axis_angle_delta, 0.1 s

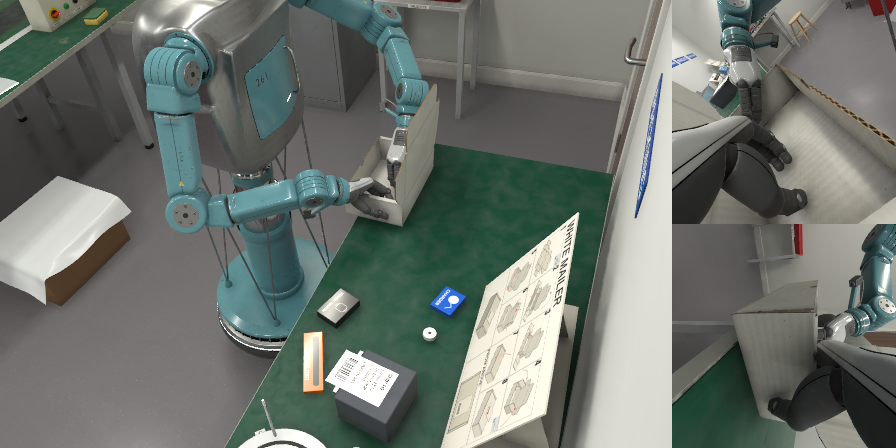R 464 -113 835, 70 6 -71, 1 100 9, 4, tips 17 40 122, 20 58 123, 5 59 125. L 446 37 818, 7 0 -100, -3 100 -1, 36, tips 15 -22 124, 21 -72 125, 4 -72 126. Base. Camera 907 -1127 1880, -36 62 -69, 91 41 -10

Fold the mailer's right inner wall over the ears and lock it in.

right position: 0.0 0.1 -1.1; rotation: -1.00 0.04 0.00 5.0; gripper: 0.0; thumb: 0.1 2.2 -1.0; index: 0.0 -1.1 -0.4; middle: 0.0 -1.2 -0.5
left position: -0.1 0.3 -0.9; rotation: 0.99 -0.03 -0.13 0.5; gripper: 3.7; thumb: 0.0 0.0 0.0; index: 0.0 -0.1 0.0
base: 0.0 0.0 0.0
